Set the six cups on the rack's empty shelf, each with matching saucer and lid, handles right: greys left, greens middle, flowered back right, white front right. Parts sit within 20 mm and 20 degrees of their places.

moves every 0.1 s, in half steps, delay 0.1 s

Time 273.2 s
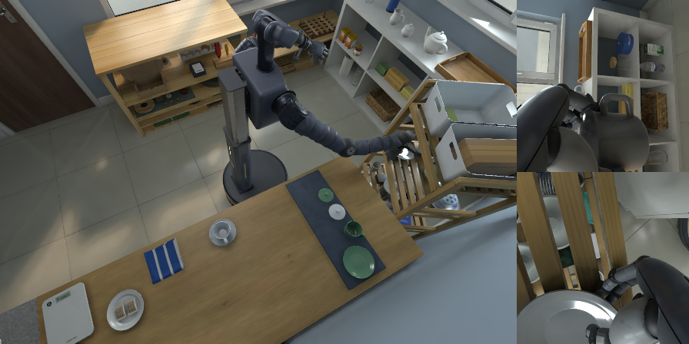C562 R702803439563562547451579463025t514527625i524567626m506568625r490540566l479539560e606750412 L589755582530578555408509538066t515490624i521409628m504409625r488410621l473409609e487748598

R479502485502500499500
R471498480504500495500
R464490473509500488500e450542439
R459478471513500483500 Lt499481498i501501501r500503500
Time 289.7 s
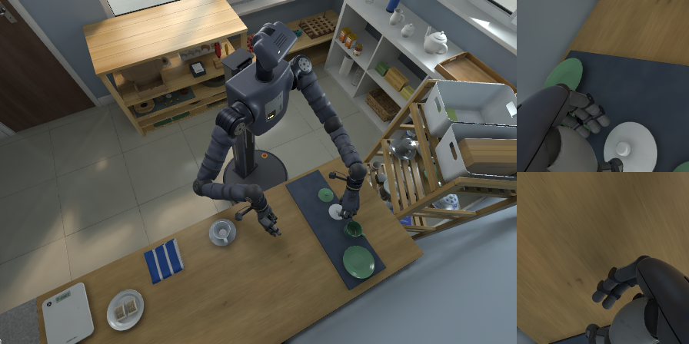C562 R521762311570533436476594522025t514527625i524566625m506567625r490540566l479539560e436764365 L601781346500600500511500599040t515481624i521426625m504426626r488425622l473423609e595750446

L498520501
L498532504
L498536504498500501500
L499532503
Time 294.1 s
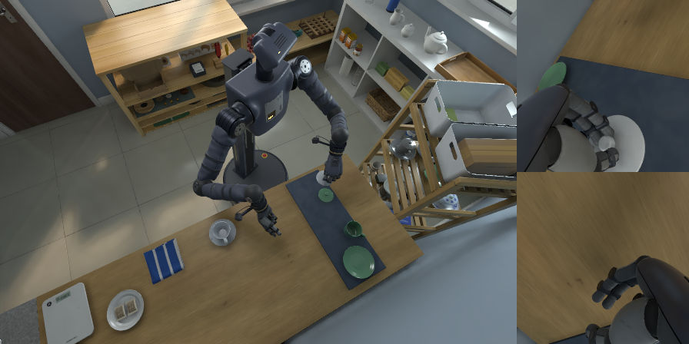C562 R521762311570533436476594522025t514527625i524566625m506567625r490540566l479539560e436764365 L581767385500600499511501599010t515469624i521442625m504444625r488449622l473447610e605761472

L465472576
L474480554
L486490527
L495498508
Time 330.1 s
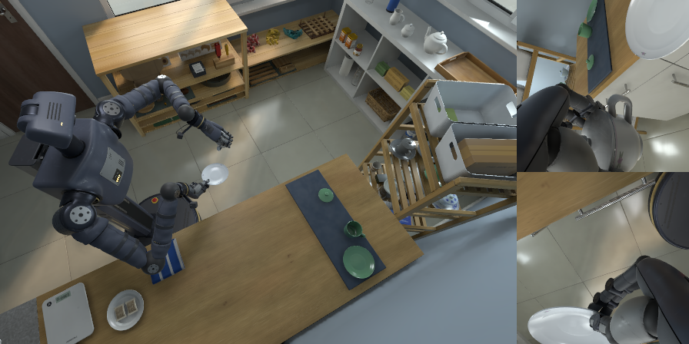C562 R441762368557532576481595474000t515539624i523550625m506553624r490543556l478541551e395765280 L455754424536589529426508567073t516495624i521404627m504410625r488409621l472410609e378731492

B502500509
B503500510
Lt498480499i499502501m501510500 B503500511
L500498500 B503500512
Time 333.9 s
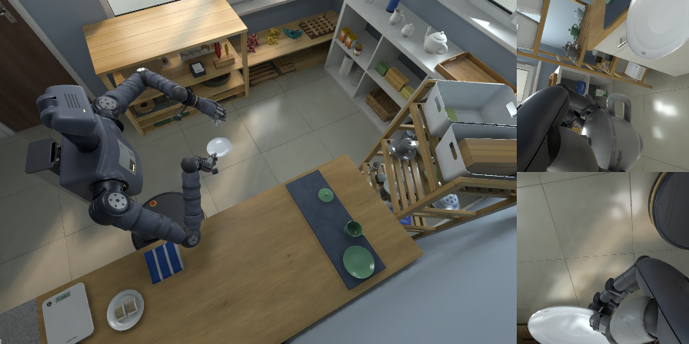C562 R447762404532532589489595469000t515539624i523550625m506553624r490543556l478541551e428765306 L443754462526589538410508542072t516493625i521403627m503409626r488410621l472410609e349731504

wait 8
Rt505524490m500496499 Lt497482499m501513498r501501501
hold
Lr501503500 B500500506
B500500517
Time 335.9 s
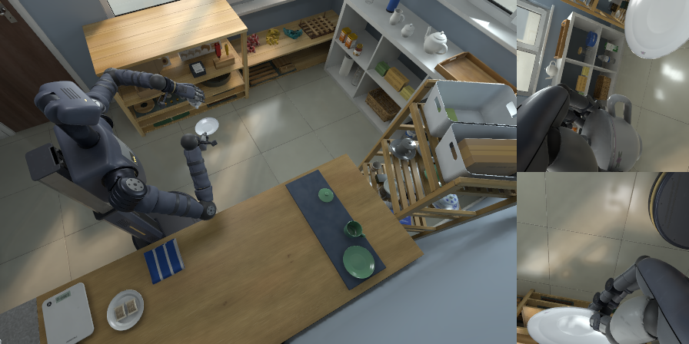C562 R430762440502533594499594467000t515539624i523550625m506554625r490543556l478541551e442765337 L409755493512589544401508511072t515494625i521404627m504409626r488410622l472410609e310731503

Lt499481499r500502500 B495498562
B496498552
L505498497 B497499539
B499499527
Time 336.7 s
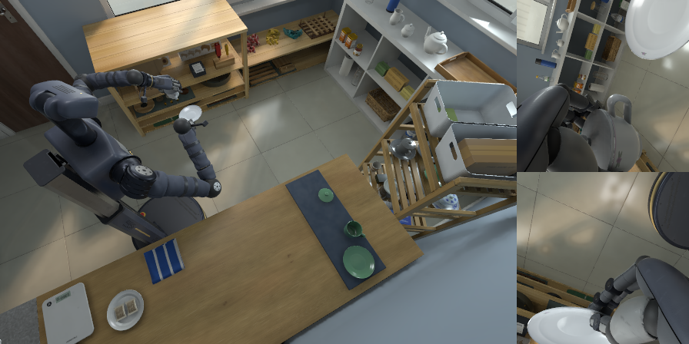C562 R411762456482532593506595468000t515539624i523550625m506554625r490543556l478541551e446765363 L379754504503589546401508490072t515494625i521404627m504409626r488410622l472410609e277731491

B518499495
R505502504 B523499495
B528499495
Rt505523490m500494498 B533499494
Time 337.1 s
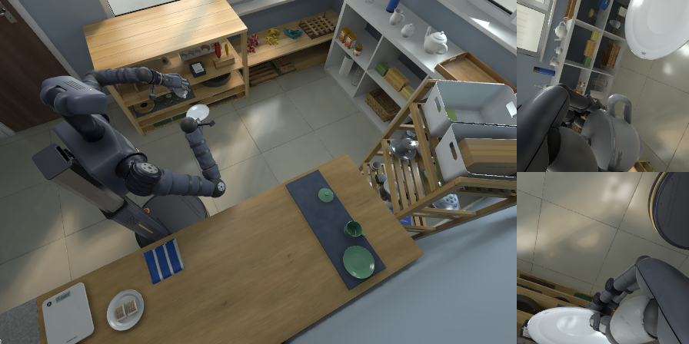C562 R422762459486532594505595468000t515539624i523550625m506554625r490543556l478541551e451765364 L392754508505589546400508494072t515494625i521404627m504409626r488410622l472410609e287731499

B538499492
B543500489
Lt500481499m501512499 B547500486
B551500482
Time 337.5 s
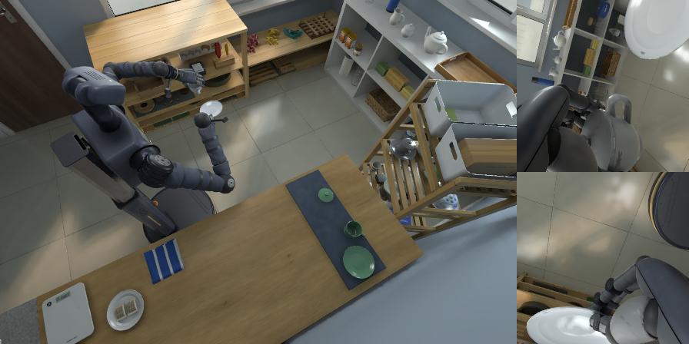C562 R439762467492532594503595468000t515539624i523550625m507553625r490543556l478541551e462765369 L412754517507589545400508500072t515494625i521404627m504409626r488410622l472410609e307731514

B555500478
B559500476
B562500473
B564500470
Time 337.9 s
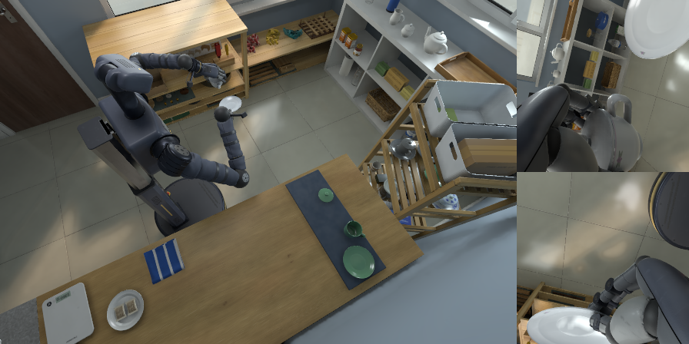C562 R465762476500532595500595468000t515539624i523550625m507553625r490543556l478541551e479765377 L442754528511589545401508509072t515494625i521404627m504409626r488410622l472410609e336731534

R502500499 L502498499 B567500468
B569499465
B570499463
B571499462
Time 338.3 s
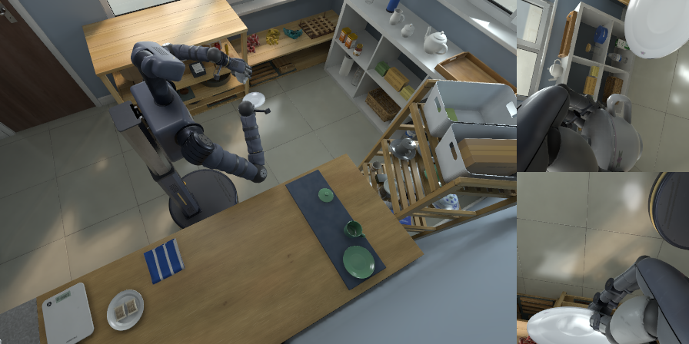C562 R496762483510532594497595468000t515539624i523550625m507553625r490543556l478541551e500765383 L480754538516589543402508519072t515494625i521404627m504409626r488410622l472410609e373731554

B572499462
B572498460
B571498460
B570498462
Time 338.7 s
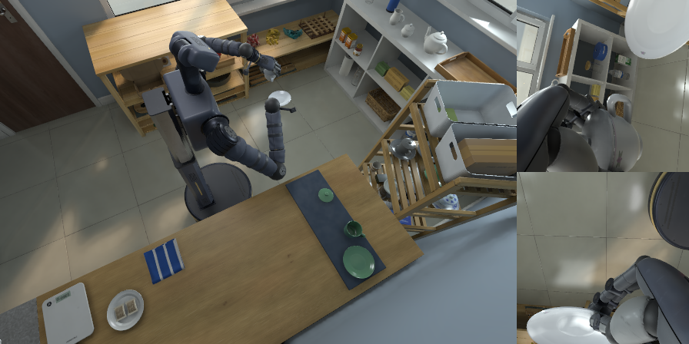C562 R531762487521533592493595468000t515539624i523550625m507553625r490543556l478541551e523765387 L521754544521589541405508530072t515494625i521404627m504409626r488410622l472410609e417731572

B569498463
L499498498 B568498464
B566498465
B563498467
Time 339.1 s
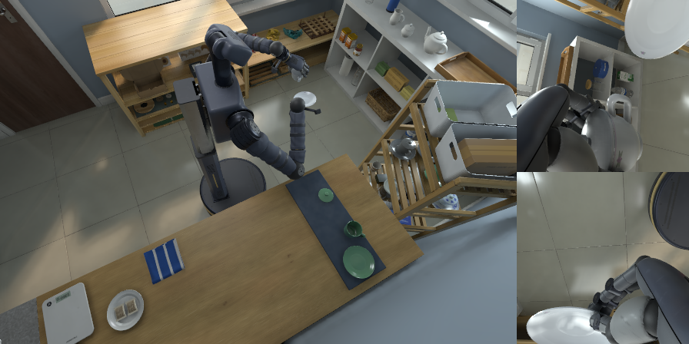C562 R565762487531532589489595469000t515539624i523550625m507553625r490543556l478541551e545765388 L561754544525589538409508541072t515494625i521404627m504409626r488410622l472410609e461731584

Rt506523490m499494497 B560498468
B557499471
B553499473
B549499473
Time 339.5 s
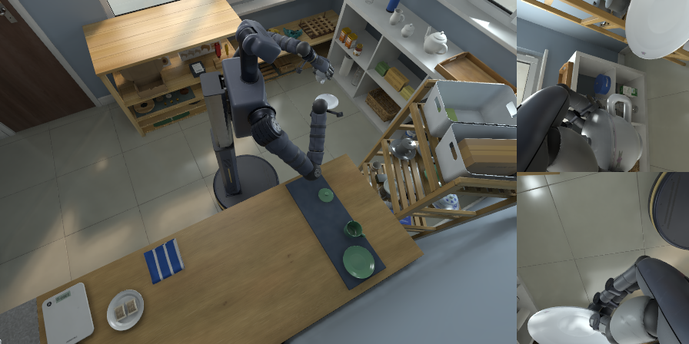C562 R594762484539532586487595470000t515539624i523550625m506553625r490543556l478541551e565765388 L595754541528589536413508549072t515494625i521404627m504409626r488410622l472410609e501731590

B545499475
B541499479
B536499482
L496496500 B530499484
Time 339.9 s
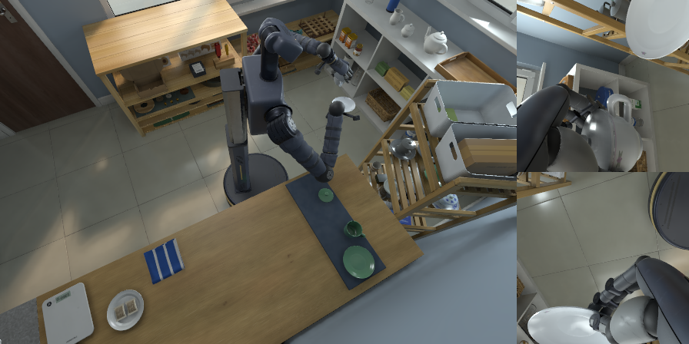C562 R615762479545532583484595472000t515539624i523550625m506553625r490543556l478541551e580765385 L621754536531589534417508555072t515494625i521404627m504409626r488410622l472410609e531731592

B525499488
R496496500 B519500491
B514500494
L496498500 B508500495
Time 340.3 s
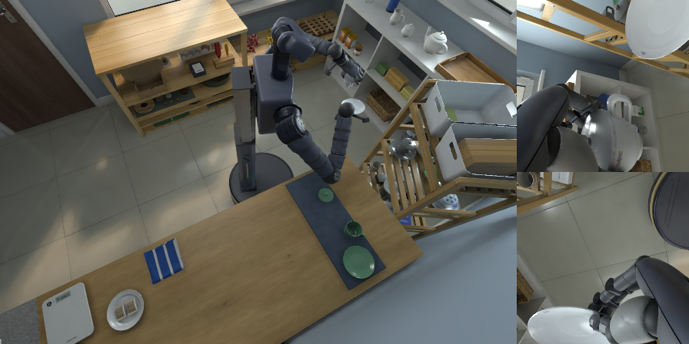C562 R626762477548532581483595472000t515539624i523550625m506553625r490543556l478541551e588765384 L633754533532589533419508558072t515494625i521404627m504409626r488410622l472410609e548731592

hold
hold
hold
hold
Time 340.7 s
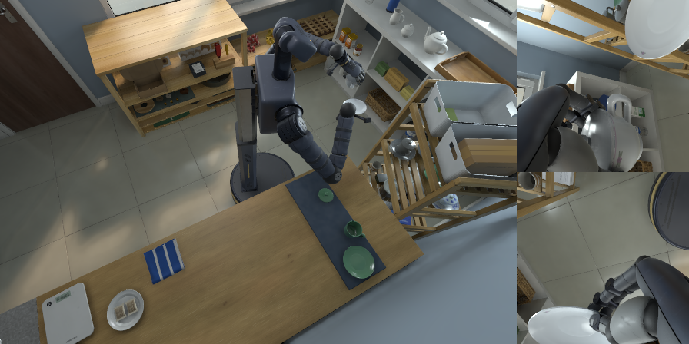C562 R626762476549532581483595472000t515539624i523550625m506553625r490543556l478541551e590765384 L634754533533589532420508559072t515494625i521404627m504409626r488410622l472410609e551731592

hold
hold
hold
R500498496
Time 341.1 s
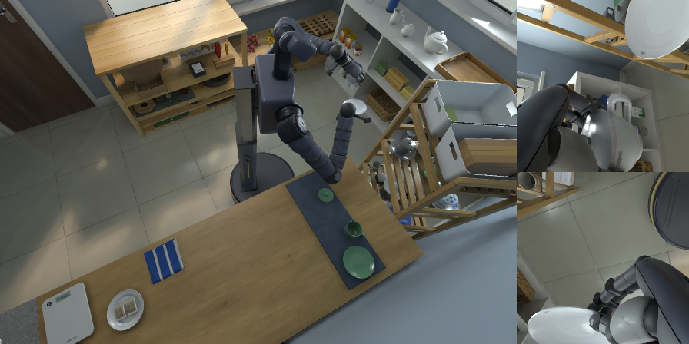C562 R627762476549532581483595472000t515539624i523550625m506553625r490543556l478541551e590765384 L635754533533589532420508559072t515494625i521404627m504409626r488410622l472410609e551731592

R509494480500506500500
R520488460502514499500
R530482434501522497500
R537478416501528497500
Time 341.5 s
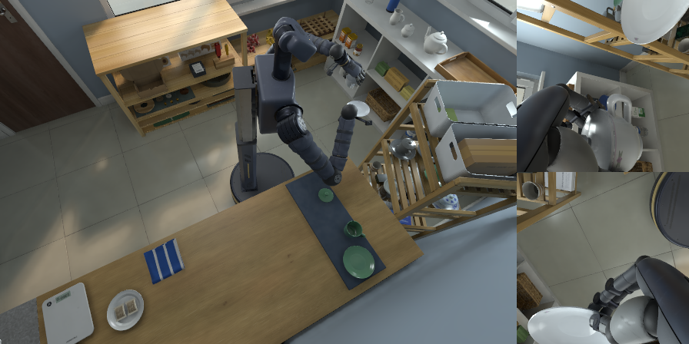C562 R631759467557532576481595474000t515539624i523550625m506553625r490543556l478541551e588764378 L635754533533589532420508559072t515494625i521404627m504409626r488410622l472410609e551731592

R541480406502532499500
R540484405503532498500
R538490406502532496500
R537496404501532497500e468492452
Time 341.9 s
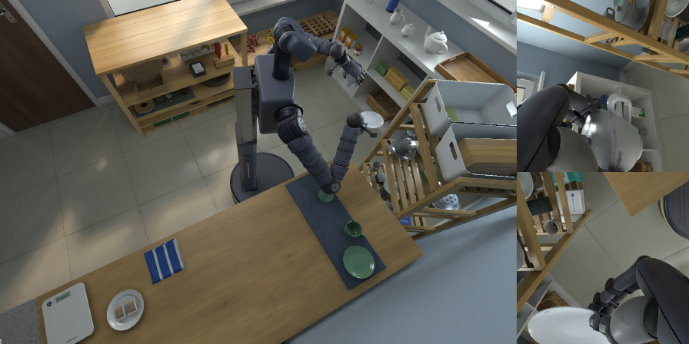C562 R640756448572530563477595480000t515539624i523550625m506553625r490543556l478541551e585761368 L635754533533589532420508559072t515494625i521404627m504409626r488410622l472410609e551731592

R534504403501530497500
R530514404501530497500
R528520405501530497500
R528526405501530497500
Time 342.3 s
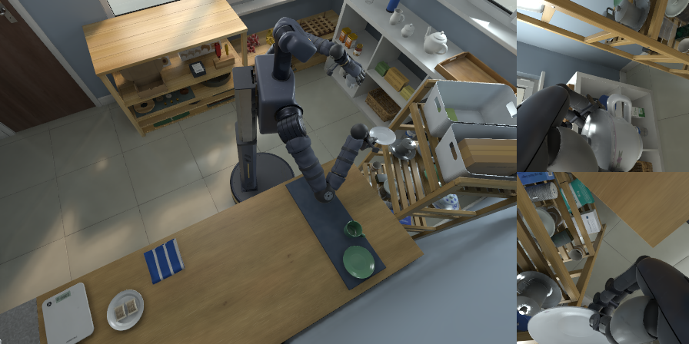C562 R648758426585529544475596486000t515539624i523550625m506553625r490543556l478541551e576759357 L635754533533589532420508559072t515494625i521404627m504409626r488410622l472410609e551731592

R525534407501530497500
R520542407501528497500
R518546411502528499500
R518548411502528499500
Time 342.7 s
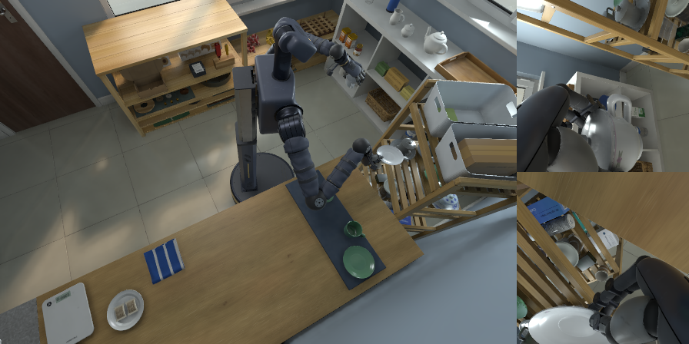C562 R654766405593527525474596492000t515539624i523550625m506553625r490543556l478541551e565757347 L635754533533589532420508559072t515494625i521404627m504409626r488410622l472410609e551731592

R516552415501526497500e454504486
R510556418501524497500
R509556419501524497500
R509554424499524498500
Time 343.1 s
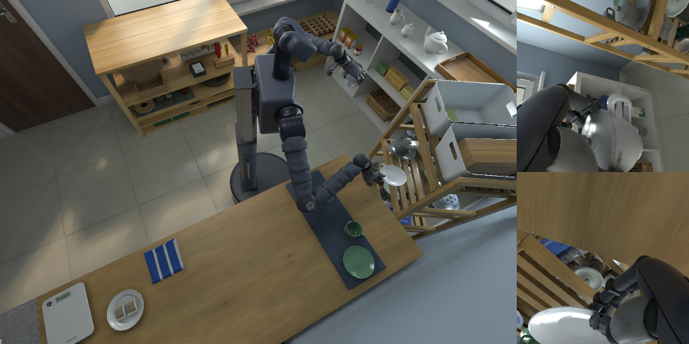C562 R657778385596526506474597498000t515539624i523550625m506553625r490543556l478541551e555757344 L635754533533589532420508559072t515494625i521404627m504409626r488410622l472410609e551731592

R507544439500520500500
R506532456502514499500
R502516477
Rt504523490m500495498
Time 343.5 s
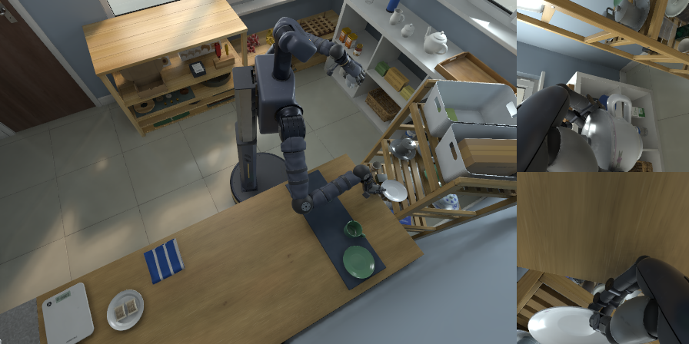C562 R659787372597525494475597502000t515539624i523550625m506553625r490543556l478541551e550758343 L635754533533589532420508559072t515494625i521404627m504409626r488410622l472410609e551731592

hold
hold
hold
hold
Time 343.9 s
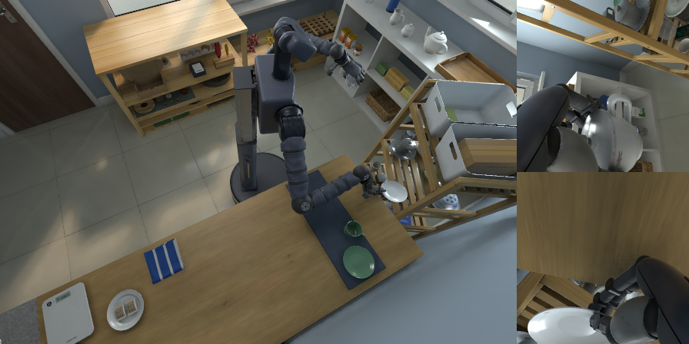C562 R659787372597525494475597502000t514539624i523550625m506553625r490543556l478541551e550758343 L635754533533589532420508559072t515494625i521404627m504409626r488410622l472410609e551731592

hold
R499498503
hold
hold
hold
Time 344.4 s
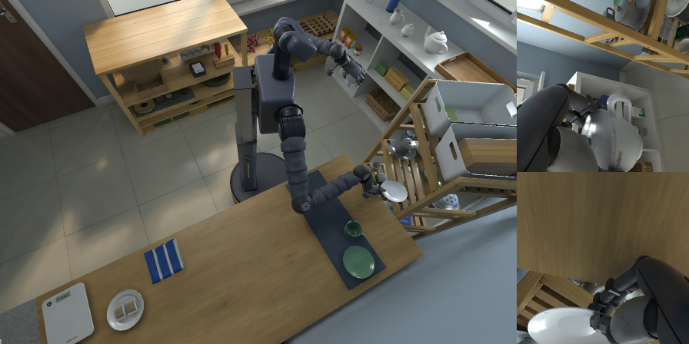C562 R659787372597525494475597502000t514539624i523550625m506553625r490543556l478541551e550758343 L635754533533589532420508559072t515494625i521404627m504409626r488410622l472410609e551731592

R521498499
R545500496498502501500
R571502493
R590502494
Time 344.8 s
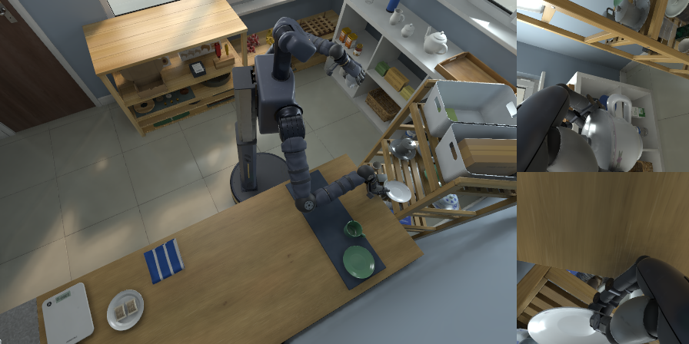C562 R665787372596526493474597502000t514539624i523550625m506553625r490543556l478541551e554759345 L634754533533589532420508559072t515494625i521404627m504409626r488410622l472410609e551731592

R595504493501500502500
R588512495
R577532495500500500500
R563548496t505523490i498489495m499494497
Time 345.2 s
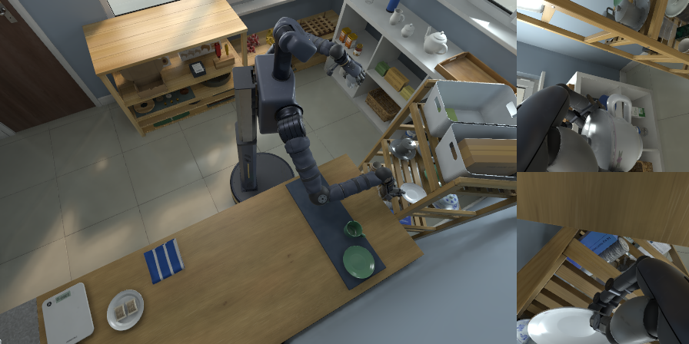C562 R688791370596527493473596502000t514539624i523550625m506553625r490543556l478541551e574761357 L635754533533589532420508559072t515494625i521404627m504409626r488410622l472410609e551731592

R545548496
R528538497
R512520500i496492497
hold
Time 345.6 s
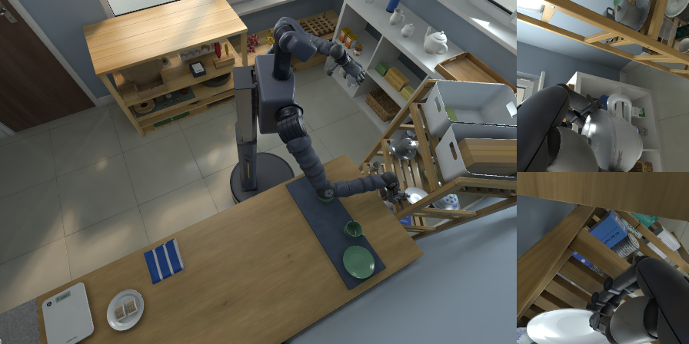C562 R695799370596527493473596502000t515539624i525550625m506554625r490543556l478541551e579762363 L635754533533589532420508559072t515494625i521404627m504409626r488410622l472410609e551731592

hold
R499500498i497489495m500494498
hold
R500500500498500501500
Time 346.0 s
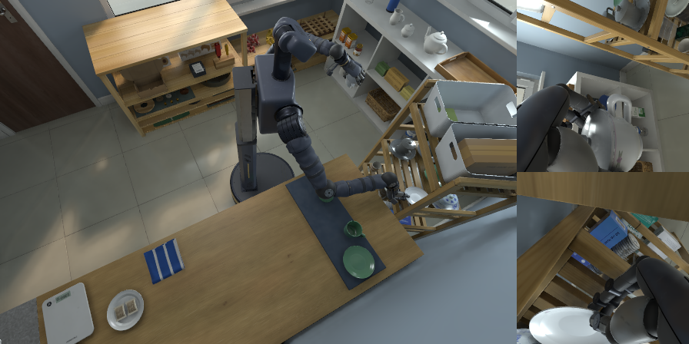C562 R695799369596527493473596502000t515539624i524550625m506554625r490543556l478541551e579762363 L635754533533589532420508559072t515494625i521404627m504409626r488410622l472410609e551731592

R500500500500500507500
R500502500502500515500
R503504501503500524500
R504508502502500529500
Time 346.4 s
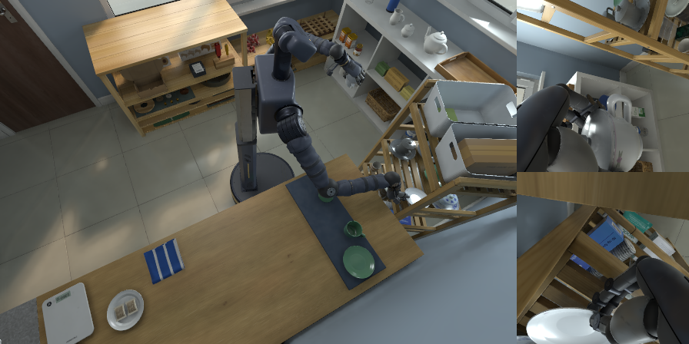C562 R695801370592538493462593502000t515539624i524550625m506554625r490543556l478541551e584760365 L634754533533589532420508559072t515494625i521404627m504409626r488410622l472410609e551731592

R503508501501500532500
R503508501502500534500
R503504501502500527500
R503502501502500518500
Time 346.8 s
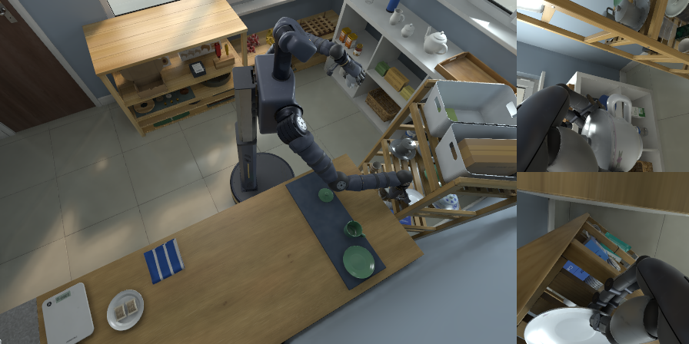C562 R696803370582557494444582504000t515540624i524550625m506554625r490543556l478541551e592754369 L635754533533589532420508559072t515494625i521404627m504409626r488410622l472410609e551731592

R500502500501500509500
hold
hold
hold
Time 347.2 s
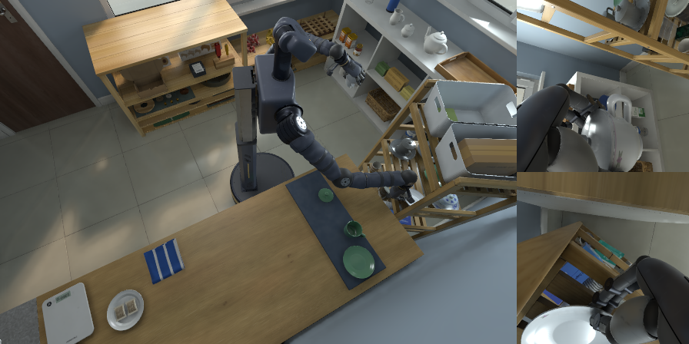C562 R696804370579561495439579504000t515540624i524551625m506554625r490543556l478541551e596751372 L635754533533589532420508559072t515494625i521404627m504409626r488410622l472410609e551731592

Rt503511496i498494498m500496498
Rt500499500i500499500m500499500
Rt500498500i500501500m500502500
Rt500498500i500503500m500503500
Rt500498499i500504499m500505500
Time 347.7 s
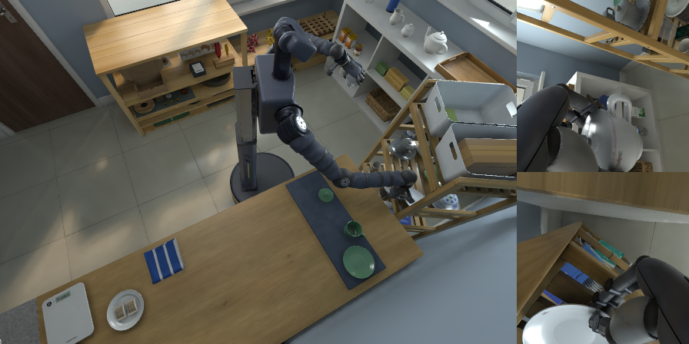C562 R696804370579561495439579504001t515537625i525552626m506555625r490543556l478541551e596751372 L635754533533589532420508559072t515494625i521404627m504409626r488410622l472410609e551731592

Rt500493500i500510499m500508500r500499502l500499502
Rt500491500i500513500m500510500r500496504l500499504
Ri499510500r500499505l500499503
Rt500496500i499504500r500499503l501499505
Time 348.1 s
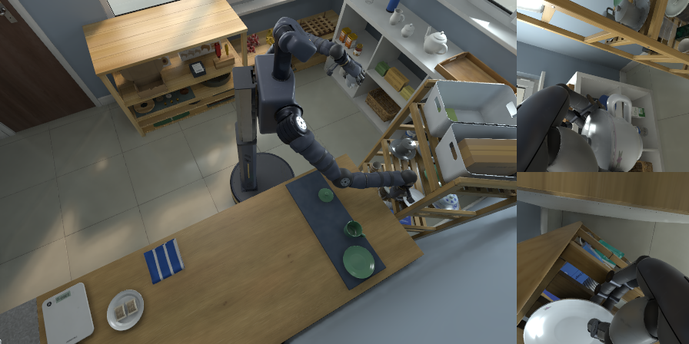C562 R696804370579561495439579504016t515531624i525562625m506563625r490542558l478541553e596751372 L635754533533589532420508559072t515494625i521404627m504409626r488410622l472410609e551731592

Rr500501504
Rl501499504
Rm500503500r500500503l500500502
Rm500504501r500500502l500500501
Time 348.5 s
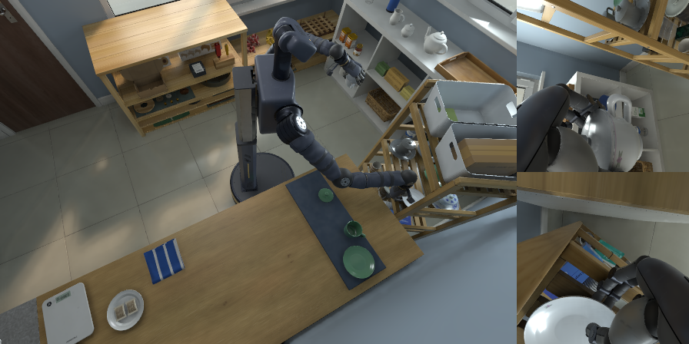C562 R696803370579561495439579504023t515528624i524566625m506564625r490541563l479539558e596751372 L634754533533589532420508559072t515494625i521404627m504409626r488410622l472410609e551731592

hold
Rm500505501r500499501
Rm500505501r500499501
hold
Rr500500501
R496502500
R488502500m501505502
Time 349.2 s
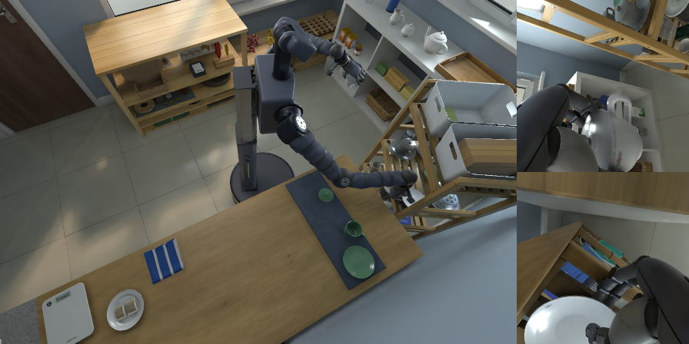C562 R696803370579561495439579504023t515527624i524566625m506565625r490540566l478539559e596751372 L634754533533589532420508559072t515494625i521404627m504409626r488410622l472410609e551731592

R479500501
R472492501501500502500
R468476501m500505501
R469450503m500501500
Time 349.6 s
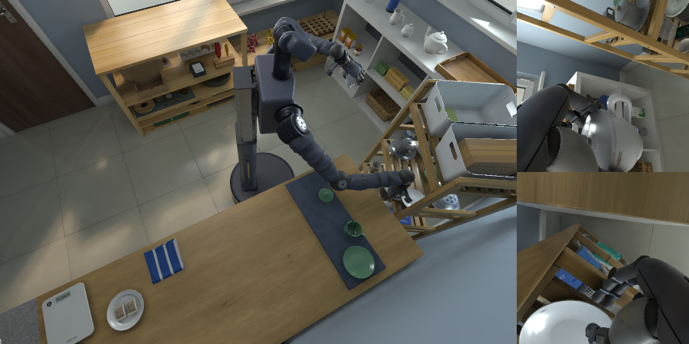C562 R691802370578562495438578504025t515527624i524566625m507569626r490540566l478539559e591754367 L635754533533589532420508559072t515494625i521404627m504409626r488410622l472410609e551731592

R464430503499498498500m499497499e473502467
R455422507500496493500
R441426511502494487500
R422434511501490483500
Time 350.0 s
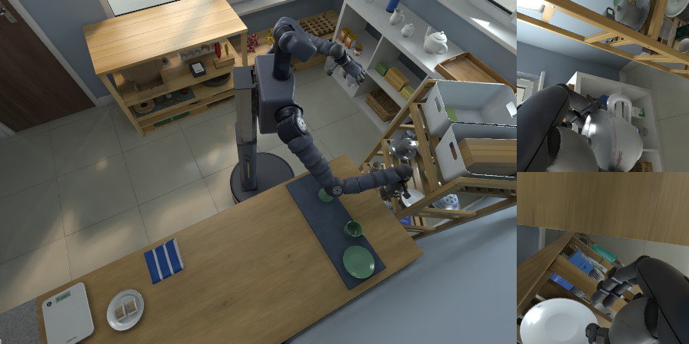C562 R684789371580560496440580503025t515527624i524566625m506568626r490540566l478539559e586754361 L635754533533589532420508559072t515494625i521404627m504409626r488410622l472410609e551731592

R409440512500488481500m500499500
R405442514501488478500
R406442516502488477500e407486440
R406442516501488478500e408478446
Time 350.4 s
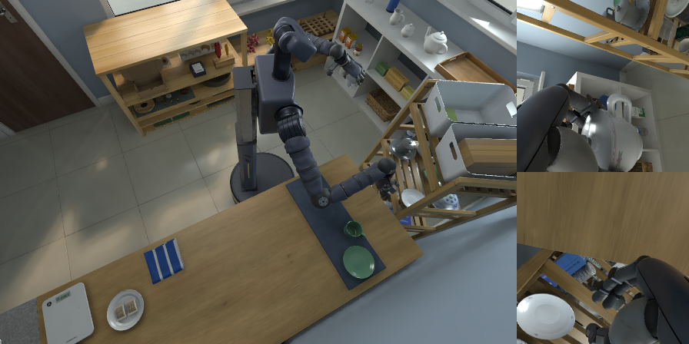C562 R665775374588548502452588499024t515527624i524566625m506567626r490540566l478539559e568753346 L635754533533589532420508559072t515494625i521404627m504409626r488410622l472410609e551731592

R417448514500488481500e419474456
R438460510500490486500
R462474507501494490500
hold
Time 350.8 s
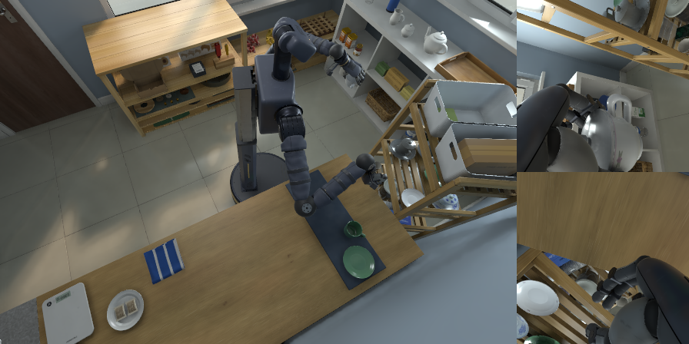C562 R646762378593534511466594496024t515527624i524566625m506566626r490540566l478539559e548748336 L634754533533589532420508559072t515494625i521404627m504409626r488410622l472410609e551731592

R498498501
hold
hold
hold
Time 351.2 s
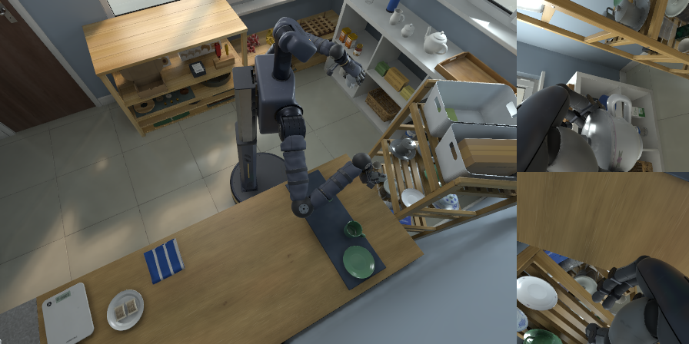C562 R645762378594533511467594496024t515527624i524566625m506566626r490540566l478539559e548748336 L635754533533589532420508559072t515494625i521404627m504409626r488410622l472410609e551731592

hold
R501502497
hold
hold
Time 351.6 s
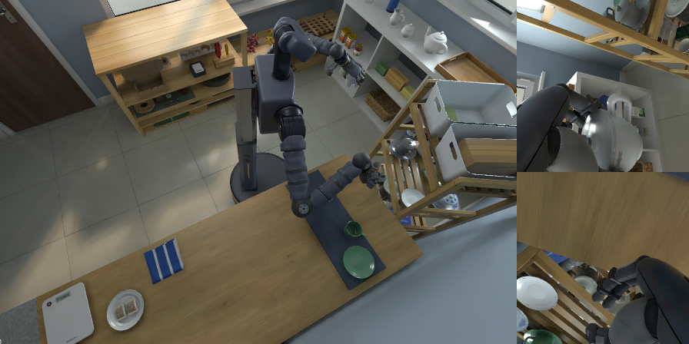C562 R645762378594533511467594496024t515527624i524566625m506566626r490540566l478539559e548748336 L635754533533589532420508559072t515494625i521404627m504409626r488410622l472410609e551731592

hold
B500500498
B500500493
B500500485
B500500476
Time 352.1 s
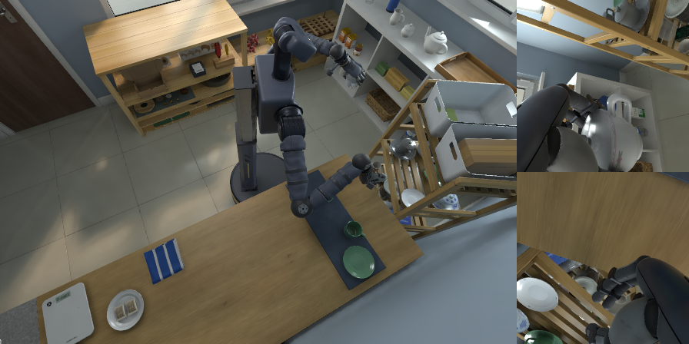C562 R645762377594533510467594496024t515527624i524566625m506566626r490540566l478539559e547748336 L635754532533589532420508559072t515494625i521404627m504409626r488410622l472410609e552731592

R498500497 L501498497 B500500468
B500500461
B500500455
L499498498 B500500449
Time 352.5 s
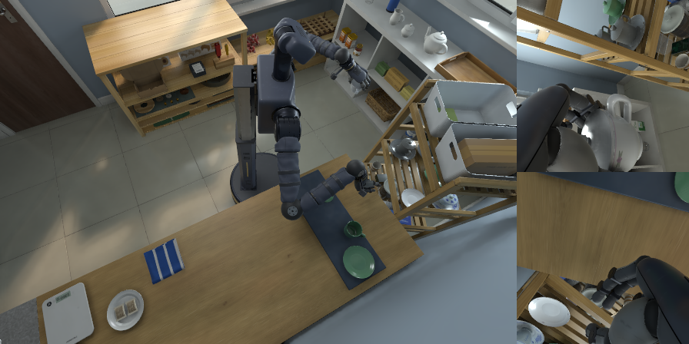C562 R635762362594533500467594500024t515527624i524566625m506566626r490540566l478539559e530748332 L642754517536589528427508568072t515494625i521404627m504409626r488410622l472410609e569731586

R497500499 B500500442
B500500437
L498498497 B500500432
B500500428
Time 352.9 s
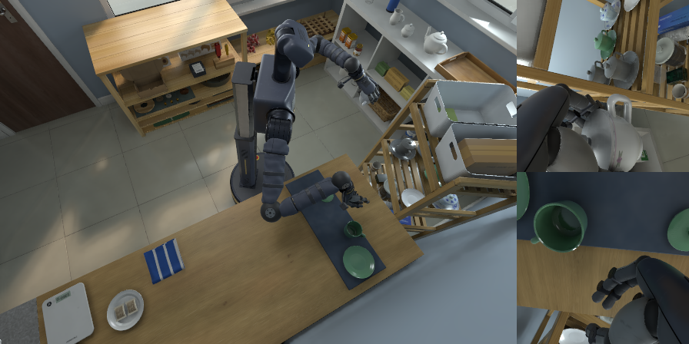C562 R617762344593533485467594505024t515527624i524566625m506566626r490540566l478539559e512748331 L650754496540589522439508579072t515494625i521404627m504409626r488410622l472410609e586731576

R499498498 B500500425
B500500422
B500500420
B500500419
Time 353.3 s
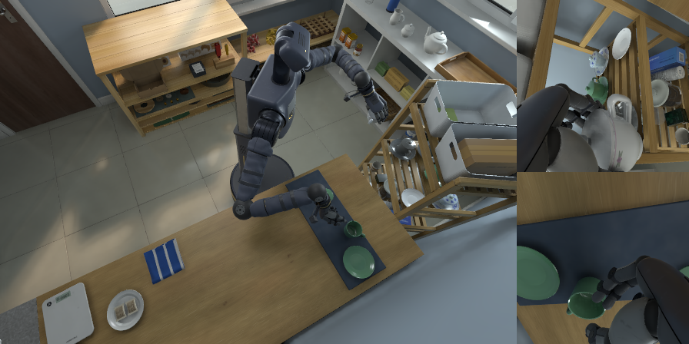C562 R587762322587533464469594512024t515527624i524566625m506566626r490540566l478539559e482748334 L654754463544589512458508591072t515494625i521404627m504409626r488410622l472410609e610731556

B500500419
R498500501 B500500419
B500500420
B500500422
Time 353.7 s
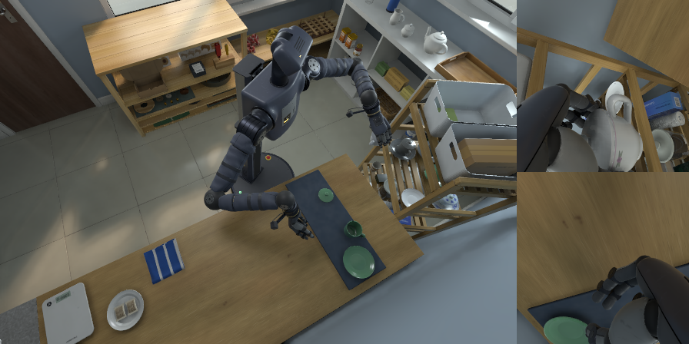C562 R546762306574533441474594521024t515527624i524566625m506566626r490540566l478539559e444748349 L649754423546589500485508599072t515494625i521404627m504409626r488410622l472410609e635731520

B500500425
B500500429
B500500433
B500500438
